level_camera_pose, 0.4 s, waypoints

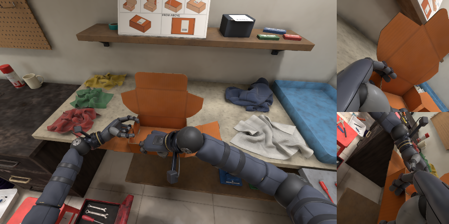R -53 510 300, -4 96 26, -96 -11 27, 58, tips 15 10 124, 23 83 125, 7 83 126, -10 41 66, -21 39 59. L -149 488 408, 99 1 -12, -12 10 -99, 61, tips 17 -9 125, 24 -84 125, 7 -86 125, -10 -40 66, -21 -39 59. Base. Head 8 44. Camera 1394, 0 69 72, 100 0 0
R487628325496596526404489527058t500500500i500500500m500500500r500500500l500500500 L463622352599501488488510401061t500500500i500500500m500500500r500500500l500500500 B500500500 E500500

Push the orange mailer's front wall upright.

R488627324496597526405489528064t500496500i500504500m499506500 L463623352599502488488509401044t499487499i500506500m499507500r500500497l500500497
